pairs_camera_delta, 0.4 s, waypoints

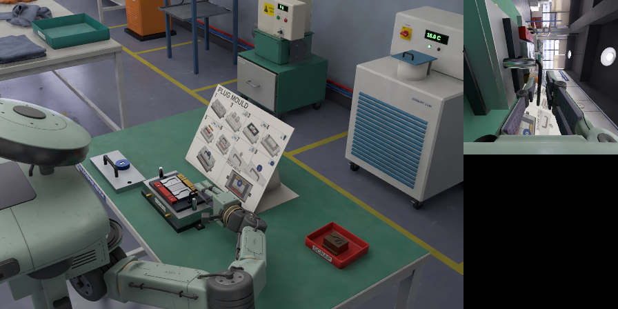R -87 109 1582, -57 -40 71, 2 -88 -48, 19. Base. Camera 984, 0 -86 -50

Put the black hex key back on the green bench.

position x=+0 y=+0 z=+0 grip=-19 | base forward=+0 left=+0 turn_left=+0.0
